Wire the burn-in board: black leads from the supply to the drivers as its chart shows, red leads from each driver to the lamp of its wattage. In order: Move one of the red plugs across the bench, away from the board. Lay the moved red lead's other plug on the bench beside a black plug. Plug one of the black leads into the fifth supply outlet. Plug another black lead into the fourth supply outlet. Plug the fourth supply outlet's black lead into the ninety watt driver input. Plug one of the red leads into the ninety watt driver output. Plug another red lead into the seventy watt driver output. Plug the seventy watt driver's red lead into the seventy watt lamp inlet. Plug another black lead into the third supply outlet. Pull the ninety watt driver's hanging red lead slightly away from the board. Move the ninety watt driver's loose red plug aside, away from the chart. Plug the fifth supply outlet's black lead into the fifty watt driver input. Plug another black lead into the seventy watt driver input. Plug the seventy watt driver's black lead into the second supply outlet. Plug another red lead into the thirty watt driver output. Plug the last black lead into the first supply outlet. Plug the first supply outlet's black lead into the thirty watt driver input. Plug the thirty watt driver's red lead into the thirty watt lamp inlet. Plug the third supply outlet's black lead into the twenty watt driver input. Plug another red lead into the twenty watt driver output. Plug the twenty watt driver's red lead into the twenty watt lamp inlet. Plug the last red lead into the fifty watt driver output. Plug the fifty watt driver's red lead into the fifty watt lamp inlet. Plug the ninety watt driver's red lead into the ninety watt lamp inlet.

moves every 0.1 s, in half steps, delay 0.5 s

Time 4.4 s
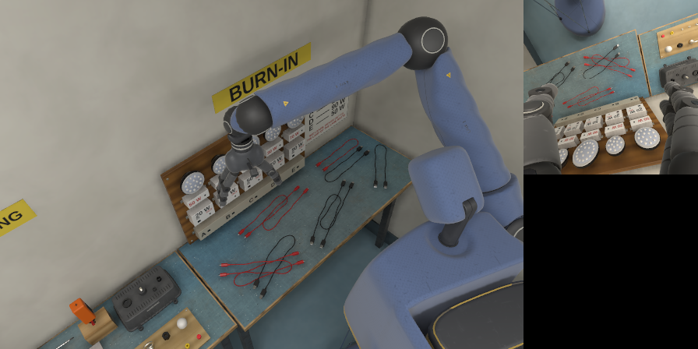C546 R474714442500600499405500468152t500408677i515590678m485590678e585616462

R500498497
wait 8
Rt500501500i500499500m500499500
Rt500509500i500491500m500491500
Rt500512500i500488500m500488500
Rt500511500i500489500m500489500
Rt500508499i500490499m500490499
Rt500507499i500489499m500489499
Rt500506500i500489500m500489500
Rt500506500i500488500m500488500
Rt500507500i500488500m500488500
Rt500508500i500488500m500488500
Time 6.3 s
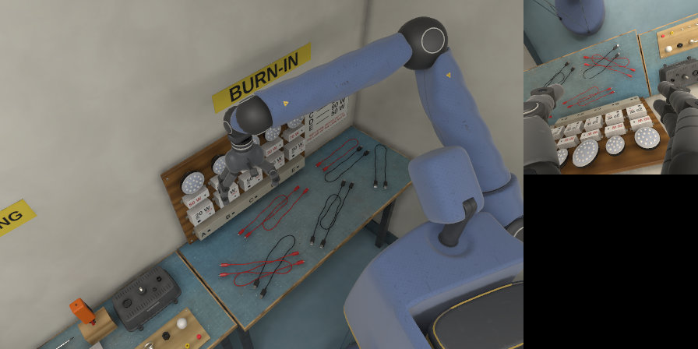C546 R474714442500600499405500468131t500422677i515576679m485576679e585616462

Rt500508500i500488500m500488500
Rt500509500i500488499m500488499
Rt500509500i500488494m500488494
Rt500510500i500488488m500488488
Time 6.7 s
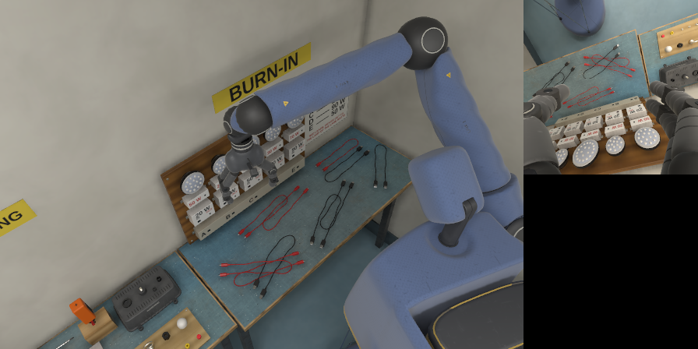C546 R474714442500600499405500468112t500429677i515563678m485563678e585616462

Rt500510500i500487484m500487484
Rt500510499i500489488m500489488
Rt500512491i500490493m500490493
Rt500512487i500490498m500490498
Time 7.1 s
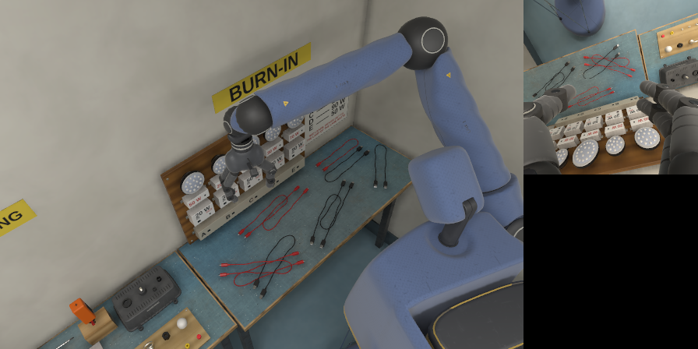C546 R474714442500600499405500468087t500439677i515549677m485549677e585616462

Rt500512484i500494499m500494499
Rt500511489i500495500m500495500
Rt500509494i500497500m500497500
Rt500507499
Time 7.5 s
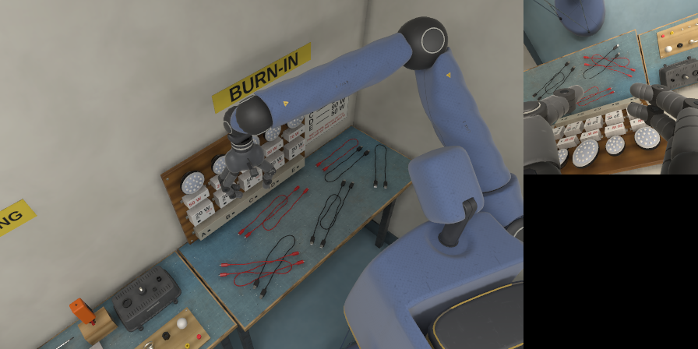C546 R474714442500600499405500468056t500453675i515531661m485531661e585616462

Rt500505500
Rt500506500
Rt500504499i500499499m500499499
Rt500505499i500497499m500497499
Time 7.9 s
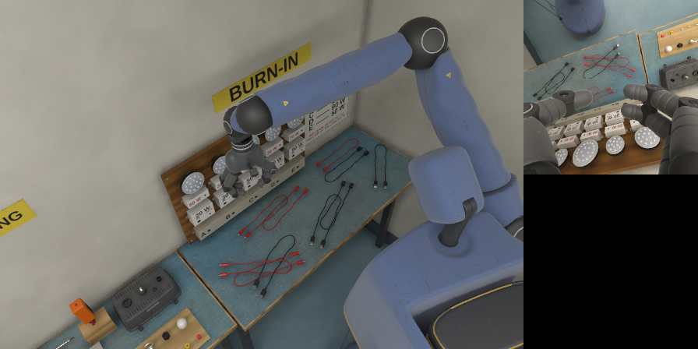C546 R474714442500600499405500468035t500467659i515525660m485525660e585616462

Rt500499500i500499500m500499500
Rt500501499i500498499m500498499
Rt500499501i500501501m500501501
hold
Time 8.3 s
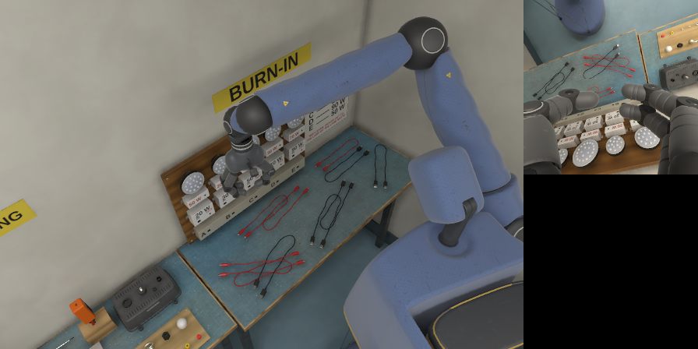C546 R474714442500600499405500468026t500474658i515523660m485523660e585616462

Rt500500501
R503498497i500501500m500501500
R503496494
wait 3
B500501501
B499505508
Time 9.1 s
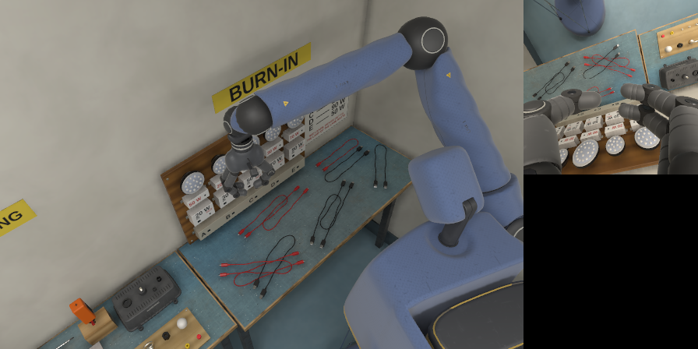C546 R474714442500600499405500468024t500476659i515522660m485522660e586616462

B498511521
B497519535
B495526547
B494533559
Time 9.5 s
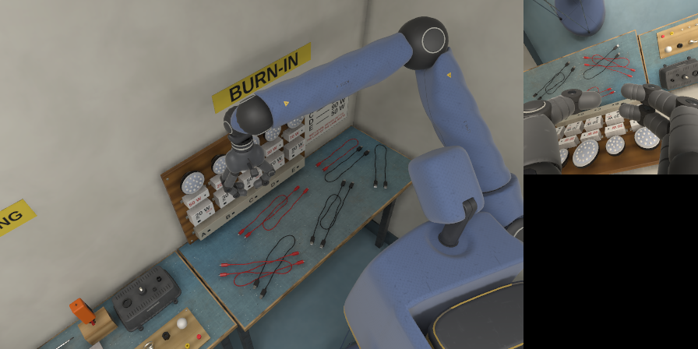C546 R474714441500600499405500468024t500476659i515523660m485523660e585616462

B492537568
B491541574
B491543578
B491543577
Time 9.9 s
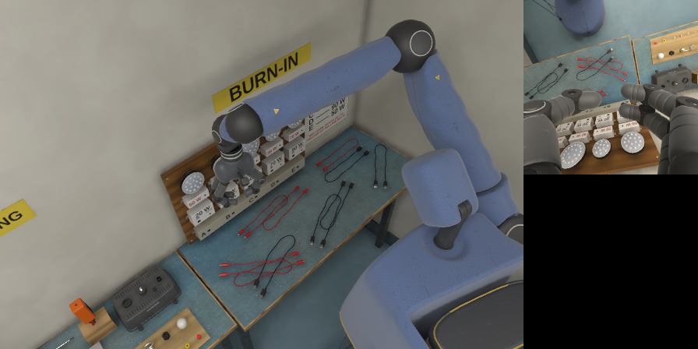C546 R459714423500600499410499457024t500476659i515523660m485523660e570616457

B491542576
B492539571
B493535563
B494529552
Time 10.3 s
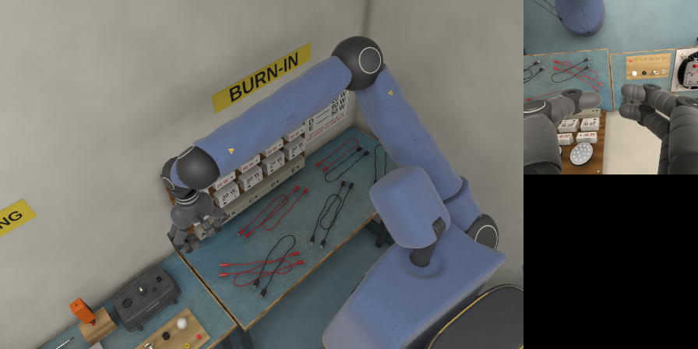C546 R437714388500600499419500441024t500476659i515523660m485523660e538616440

B496522539
B498515526
hold
hold
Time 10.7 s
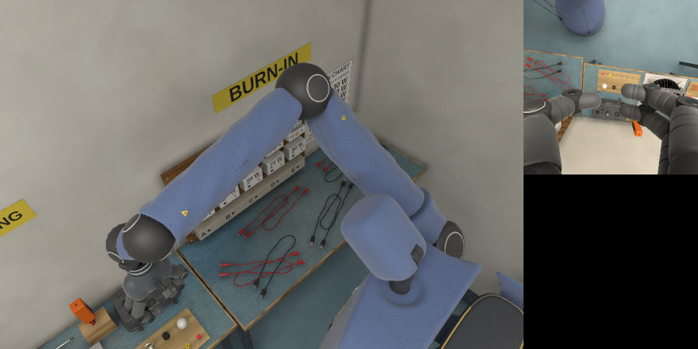C546 R421714345501600499433500426024t500476659i515523660m485523660e509616417

hold
hold
hold
hold
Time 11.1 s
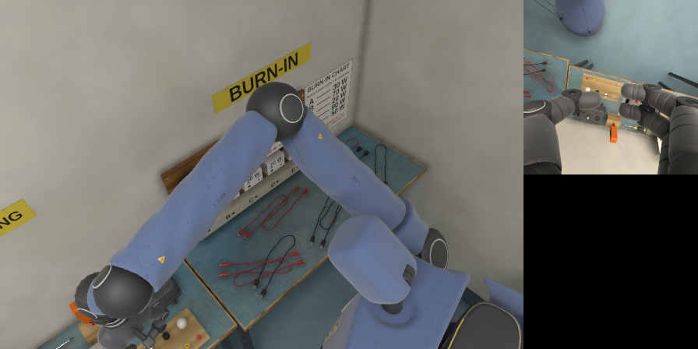C546 R418714327501600500439500421024t500476659i515523660m485523660e500616407

hold
hold
hold
R503496500
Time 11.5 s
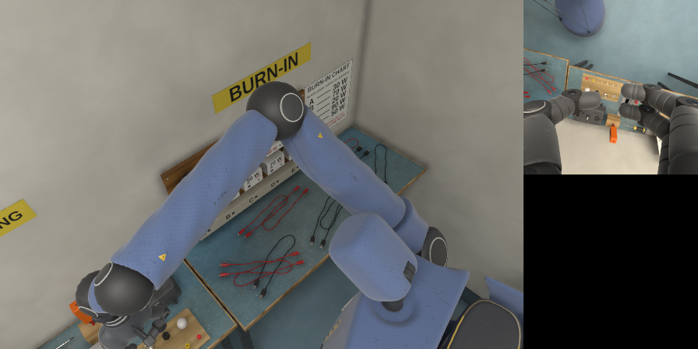C546 R418714328501600499439500421024t500476659i515523660m485523660e499616407

R503488497e499492501
R503478497e497480500
R503466497e497468500
R501458499e497462500
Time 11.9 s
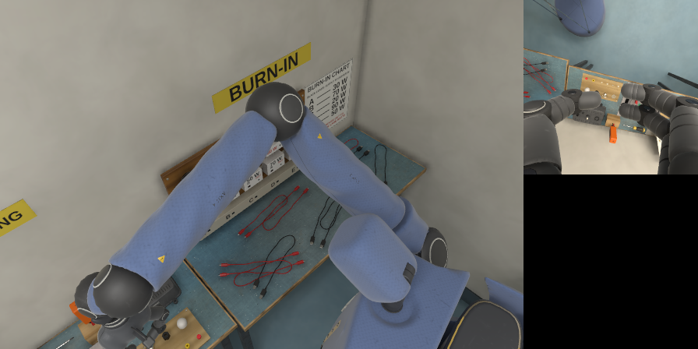C546 R418714328501600499439500421024t500476659i515523660m485523660e499616407

R501448499e500456500
R501444499e501454499
R503444497e501454499
R503452497e499456499
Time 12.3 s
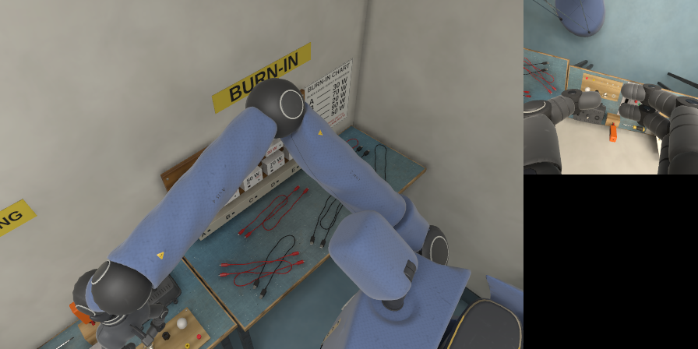C546 R418710328501600499439500421024t500476659i515523660m485523660e500612407

R501454499e497458500
R501458499e496460501
R501456499e497458503
R504454499e499456501
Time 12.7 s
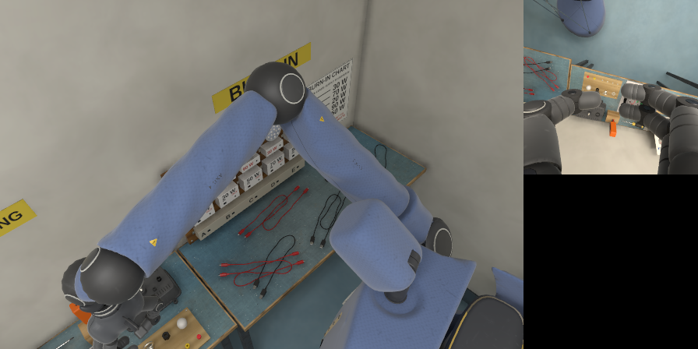C546 R418698328501600499439500421024t500476659i515523660m485523660e500602406

R504452499e499456501
R503452497e497458500
R501452499e497458500
R501456499e497458500
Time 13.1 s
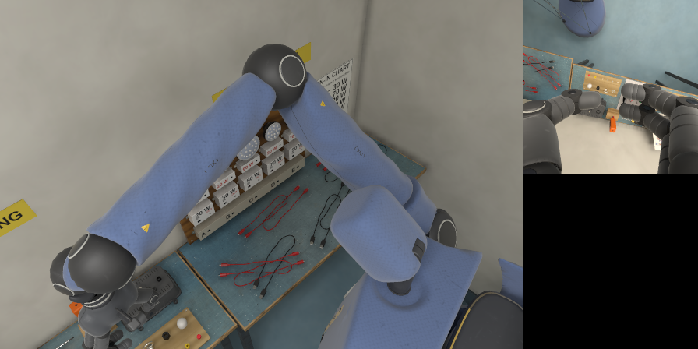C546 R418689328501600499439500421024t500476659i515523660m485523660e500593406

R501456499e499458501
R503456497e497458500
R503454497e499458501
R504456499e497460503
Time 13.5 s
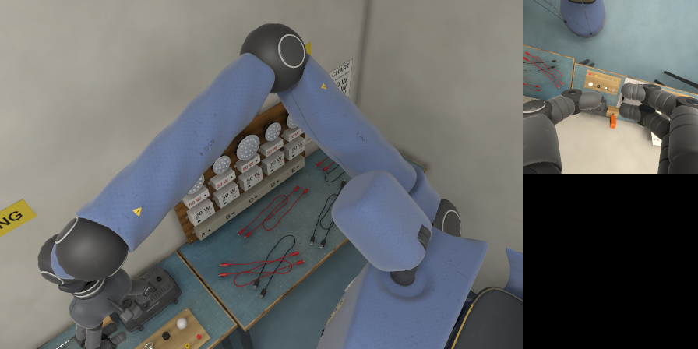C546 R418681328501600499439500421024t500476659i515523660m485523660e500584406

R503456500e497460503
R501456499e496460501
R501460499e496460501
R503466497e493462504
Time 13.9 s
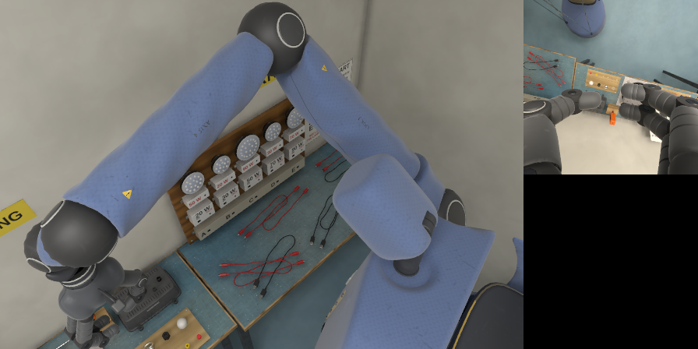C546 R418671328501600499439500421024t500476659i515523660m485523660e500575406

R503476497e493474504
hold
hold
hold
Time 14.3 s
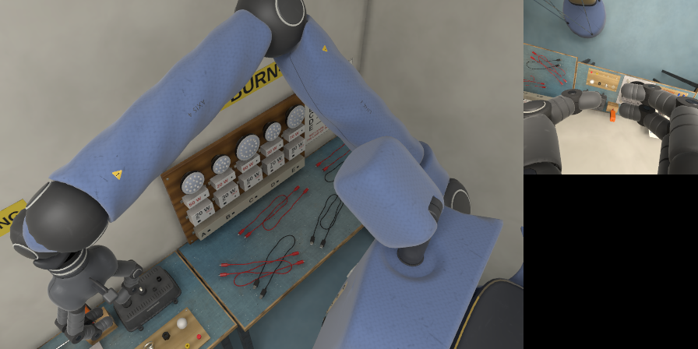C546 R418663328501600499439500421024t500476659i515523660m485523660e500566406

hold
hold
R506500506t500501500i500499500m500499500
R510504515t500502499
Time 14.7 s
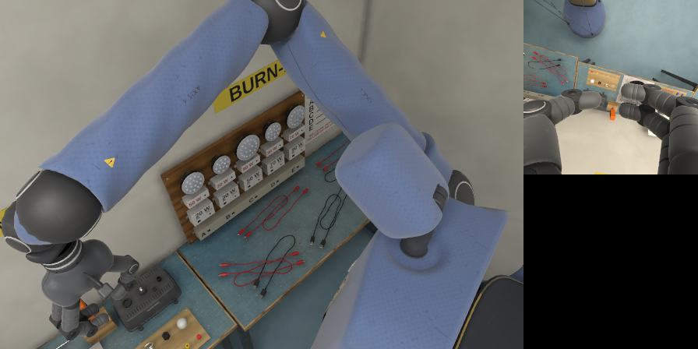C546 R418661328501600499439500421024t500476659i515523660m485523660e499563407

R519512532500502500500t500501500i500500501m500500501
R528520549500504500500i500499500m500499500
R537528569500506500500e514508578
R544534584500508500500e521510590
R550540598501508501500e526514603
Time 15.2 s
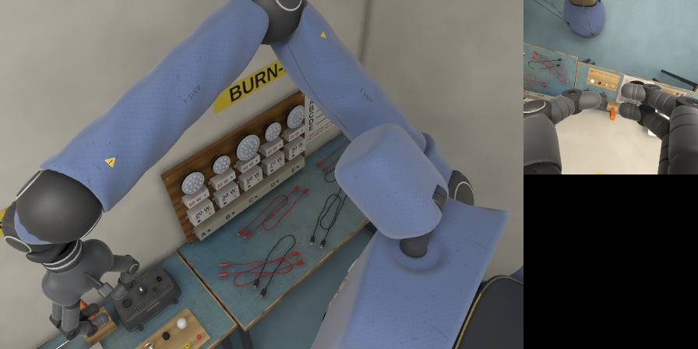C546 R419661330501600499439500421023t500477659i515522660m485522660e500563409

R553544601501510501500e529520606
R554546605501512499500e533522604
R553546604501512499500e537524600
R553546604503512500500e540524597
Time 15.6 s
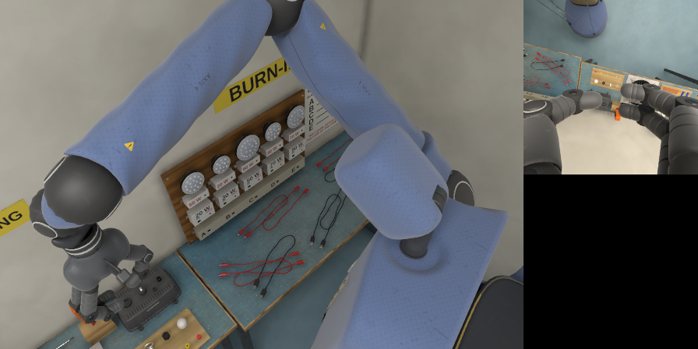C546 R425667343500600499436500423022t500477659i515522660m485522660e503564424

R551546602503512500500e544526593
R551546602503514500500e547528590
R551546602503514500500e551530585
R551544602503516500500e555530584
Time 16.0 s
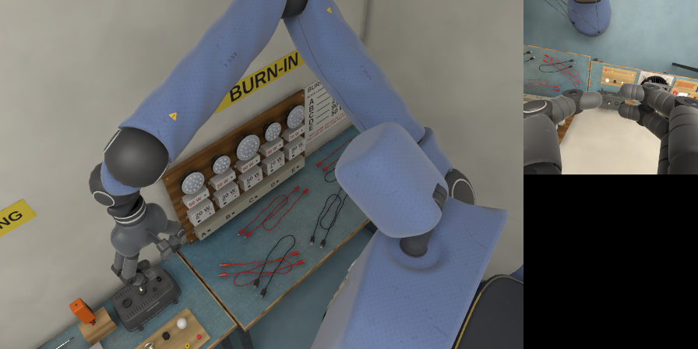C546 R435676363500600499431499428022t500477659i515521660m485521660e510569446

R551546602501516499500e557534582
R551546602501516499500e559534577
R551546602504516499500
R551546602504516499500
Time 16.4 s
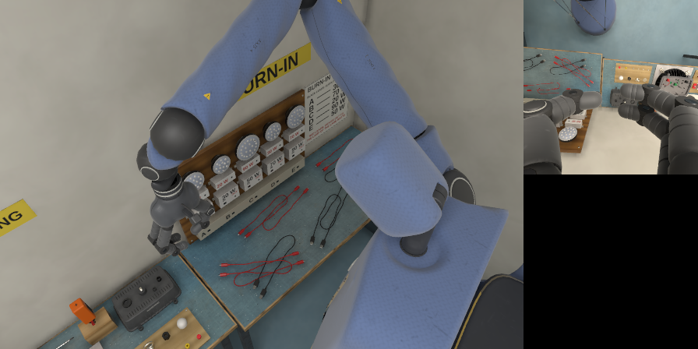C546 R445686385499600500424499435022t500477659i515521660m485521660e521574466

R550544601503518500500e569540570
R548544602504518501500e575540567
R551544602504518501500e575542561
R553546601504518499500e575546558
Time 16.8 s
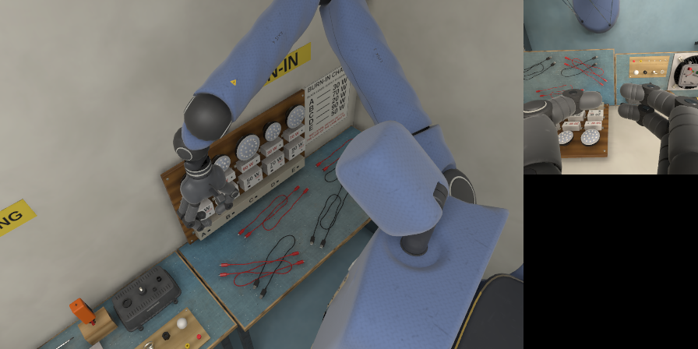C546 R456696407499600501417500444022t500477659i515521660m485521660e534581482

R551546602504518499500e576548557
R550546604504518499500e579550554
R550544604503518500500e582554551
R550546604504518501500e581554545
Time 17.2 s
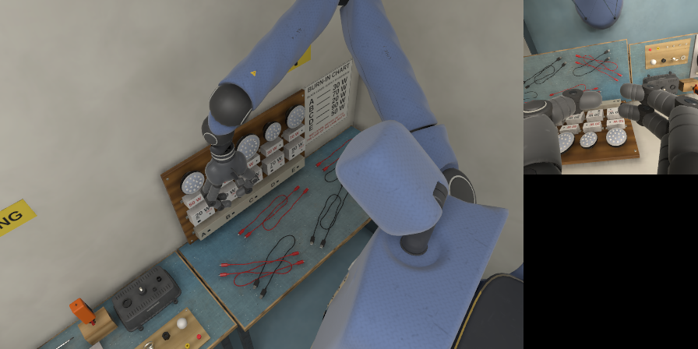C546 R467706430499600502411500455022t500477659i515521660m485521660e549590496

R551544602506518500500e580554541
R551544602504520499500e580554535
R550544604504520499500e580556533
R548546605506518500500e578556528
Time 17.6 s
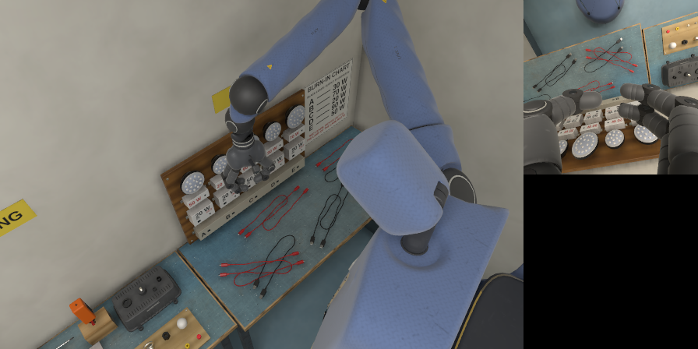C546 R479718455500600503405501469022t500477659i515521660m485521660e566600507

R550546604506518500500e577556524
R550544604504518499500e574556521
R550542604504518499500e572554517
R548544605506518500500e568552513
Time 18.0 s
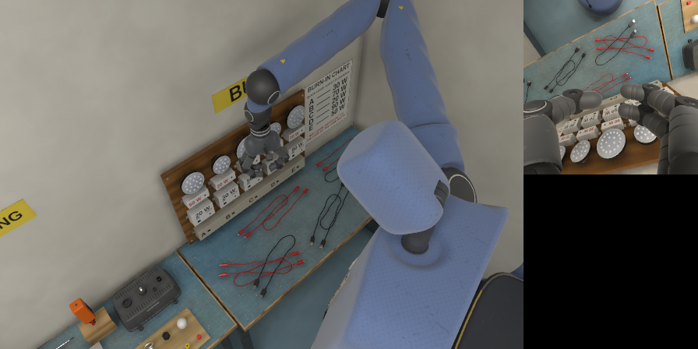C546 R488727474501600504402502480022t500477659i515521660m485521660e583611515

R550546607506518500500e565552510
R548544605504518499500e558546509
R550544604504518499500e554548508
R548546605506518500500e548546505
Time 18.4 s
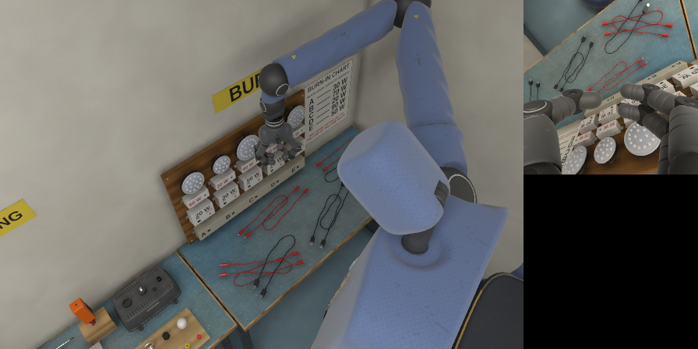C546 R499737496502600505400502493022t500477659i515521660m485521660e598622519

R548550602506518500500e541544504
R546558600506516500500e531542505
R541568590504516499500e519540507
R534584574504514499500e504544510
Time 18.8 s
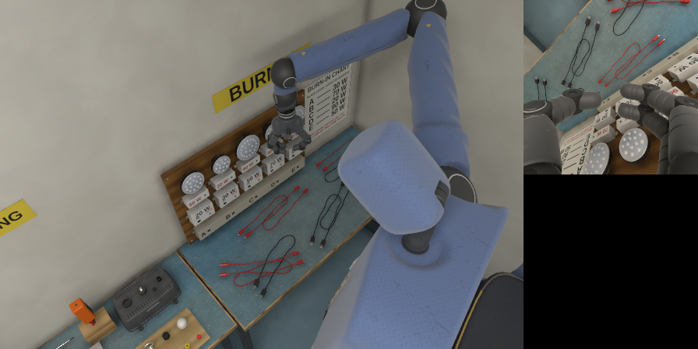C546 R511749521503600506400503508022t500477659i515521660m485521660e610632521

R522594555504514501500e493542510
R512606531504514501500e479544513
R503612511504514501500e466546515
R497620500504512501500e458544515
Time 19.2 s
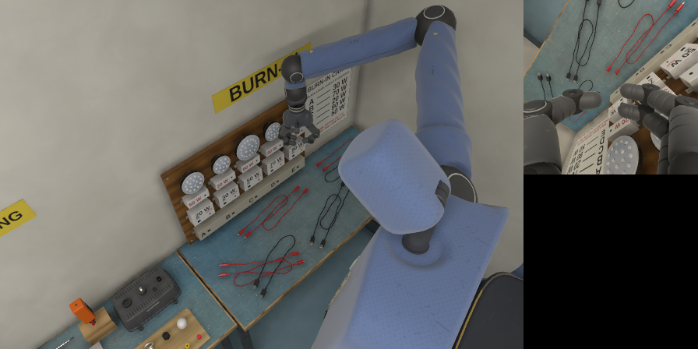C546 R520760540505600507402503518022t500477659i515521660m485521660e617640522

R497616497504512501500
R497574497
R497524497
R497496497
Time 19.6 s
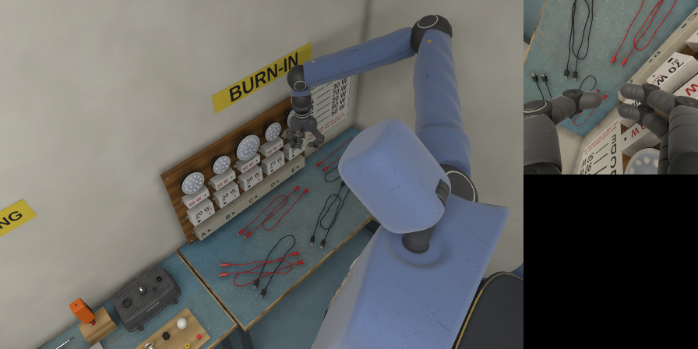C546 R524784550507599508405504530022t500477659i515521660m485521660e613648524

hold
hold
hold
R496498499
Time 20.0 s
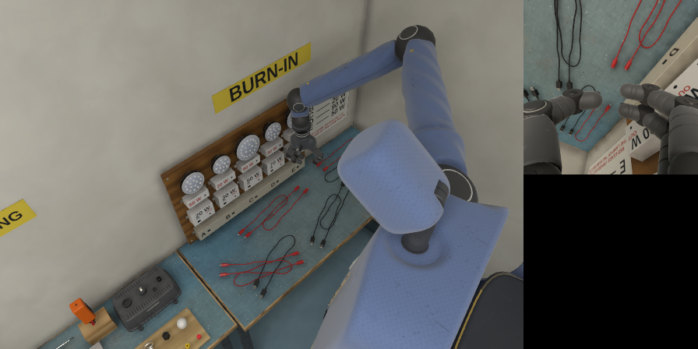C546 R524801550507599509407504535022t500477659i515521660m485521660e607654526

R494496497
hold
hold
hold
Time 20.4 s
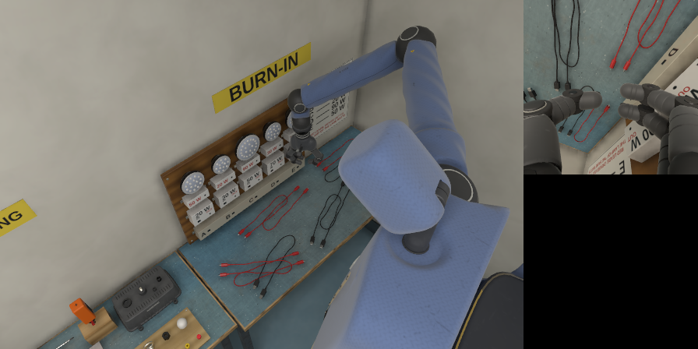C546 R524800550507599509406503535022t500477659i515521660m485521660e607654526

R500548497500504500500
R500600497501510499500e448544511
R500628497501512499500e435562512
R496620499501510501500e445566508
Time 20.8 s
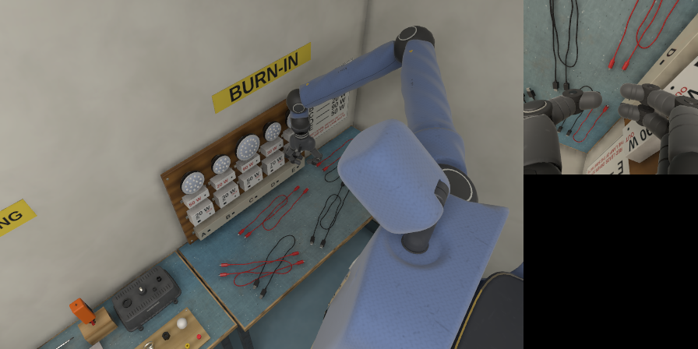C546 R523800550507599509406503535022t500477659i515521660m485521660e607654526

R499608496501508501500e469578506
R503592494501506501500
R501572496e501580499
R501562493501502501500e506580497
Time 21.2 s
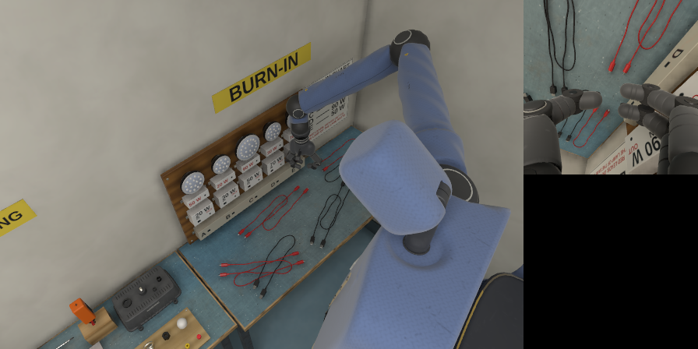C546 R523817550509599509409504540022t500477659i515521660m485521660e598661528

R501536496e508554497
R499522499e506534497
R499508499
hold
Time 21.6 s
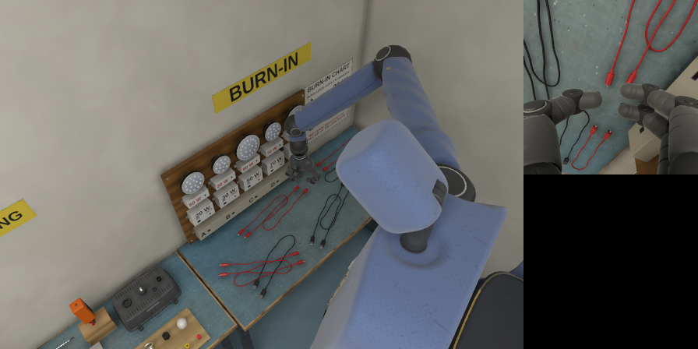C546 R523835550509599508410505544022t500477659i515521660m485521660e593676528

hold
hold
hold
hold
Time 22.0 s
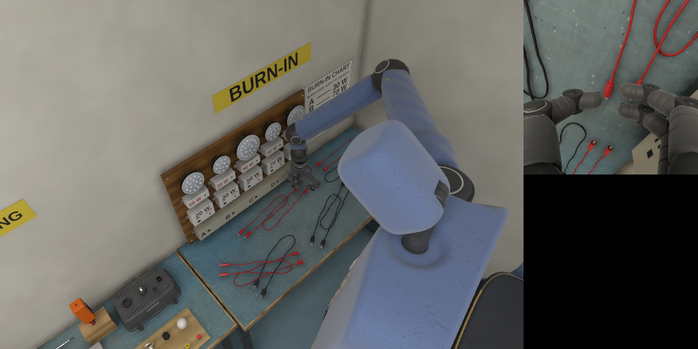C546 R523843550509599509411504545022t500477659i515521660m485521660e594684528

R503496497
hold
hold
hold
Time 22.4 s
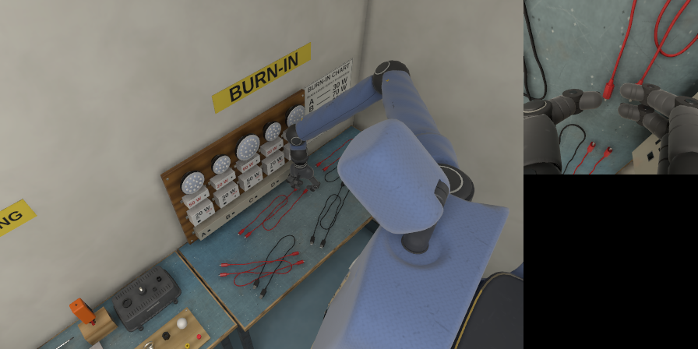C546 R523843550509599509411504545022t500477659i515521660m485521660e594684528

R503514486500502500500e503526497
R505532477500504500500e511544494
R507536481e506542494
R503522494e494522497
R501510496
R504502493
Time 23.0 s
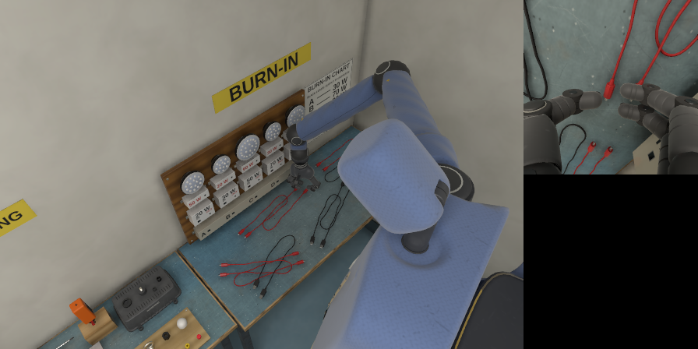C546 R523844550509599509411504545022t500477659i515521660m485521660e595685528

R513496487
R522496480
R525496477
R519498480
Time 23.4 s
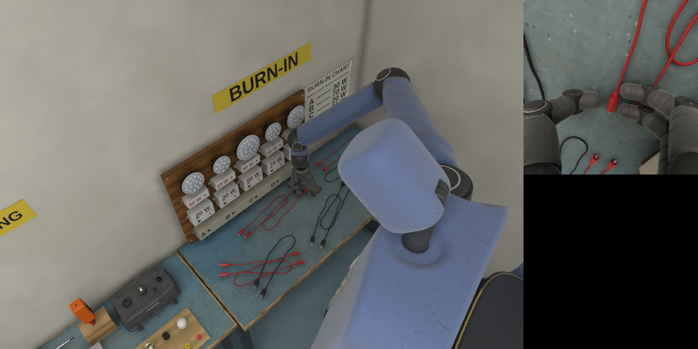C546 R524850548509599509412504546022t500477659i515521660m485521660e595690527

R507498493
R496500504
R493502507
R496506504
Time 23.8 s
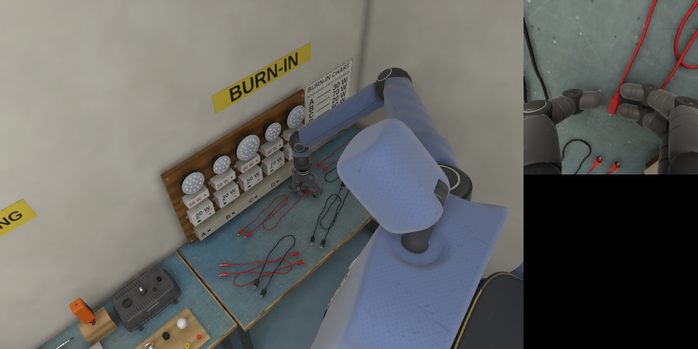C546 R527850545509599509412504546022t500477659i515521660m485521660e599690527

R500508500
R500510497
hold
Ri500502503
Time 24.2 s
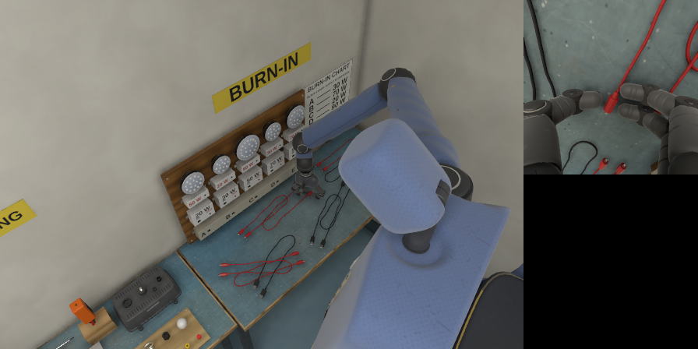C546 R528851545509599509412504546022t500477659i515521660m485521660e599691527

hold
Ri500503504
hold
R504502496t500505500i500495503m500495500
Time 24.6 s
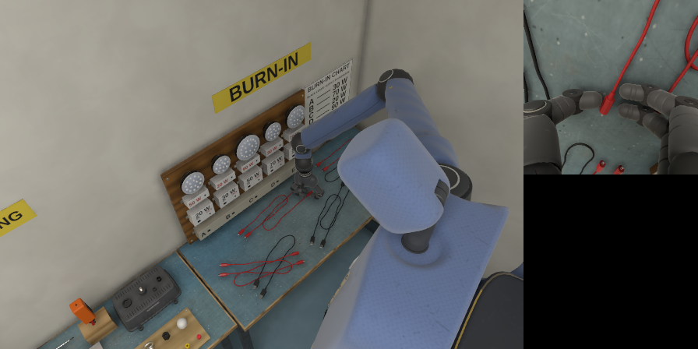C546 R527852545508599509412503547021t500477659i515520658m485521660e599691527

R506496497i500498502
R507498496t500505500i500497502m500495500
R506506497t500504500i500496501m500495500e492502500
R504510496t500503500e486504500
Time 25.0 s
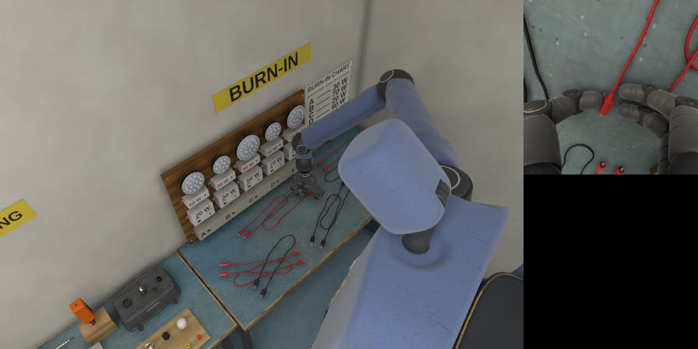C546 R528852545508599508412503547021t500477659i515520658m485521660e599691527

Rt500503500m500497500
R506508494t500498500i500497502m500501500
Rt500499500i500502502m500499500
Rt500501499i500500501m500498499
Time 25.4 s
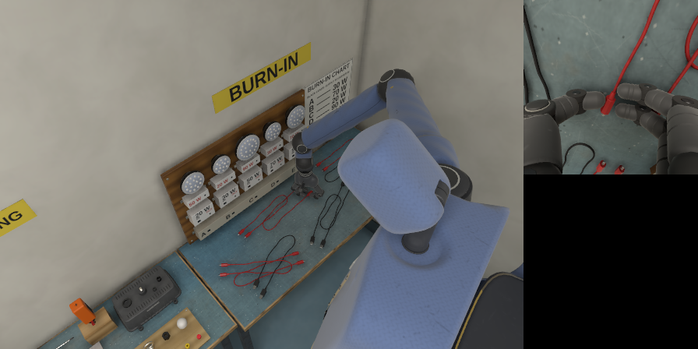C546 R528852545508599508412503547012t500482659i515517659m485516660e599691527

Rt500504498i500499500m500496498
Rt500505498i500498501m500496498
hold
hold
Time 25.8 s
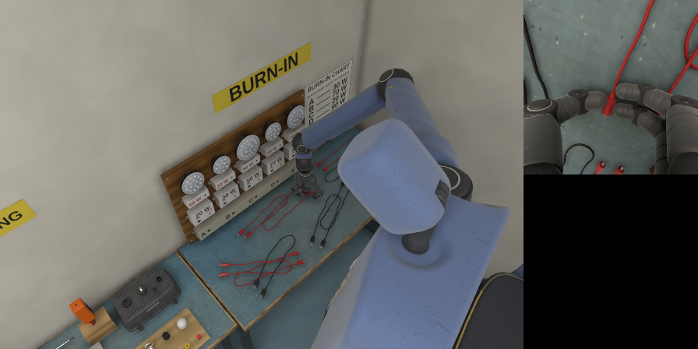C546 R527852545508599508412503547010t500482659i515515658m485515660e598691527

R506502494
R506500494
R507496493
R510490490
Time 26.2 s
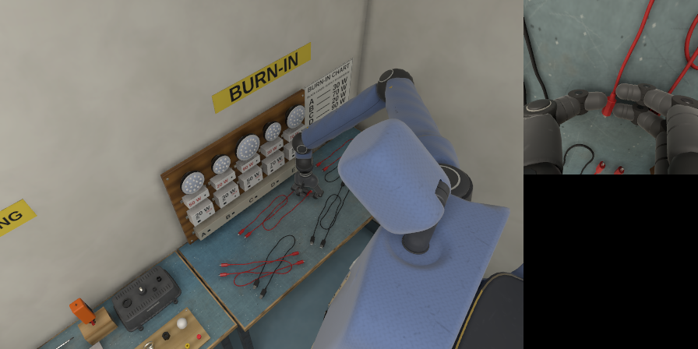C546 R528853545508599508412503547008t500484658i515516657m485514660e598691527

R514474486
R519458480i500497499m500496498
R532452473500502500500
R543458467500504500500i500498499
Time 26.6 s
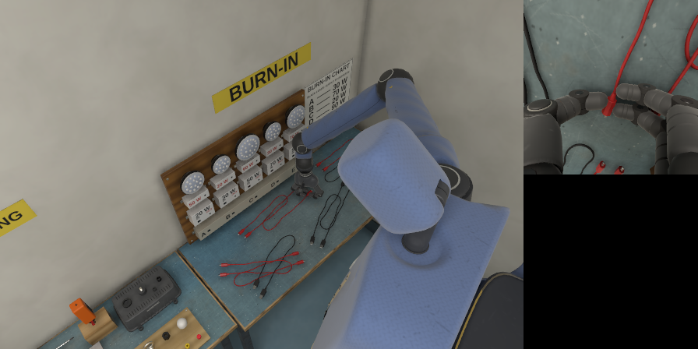C546 R528852545508599508412503547008t500485658i515516658m485514660e599691527

R560468461500506500500t500504498i500498499e561482492
R573478453500508500500e569482489
R588486446500510500500t500503499m500496499
R599494440499510499500
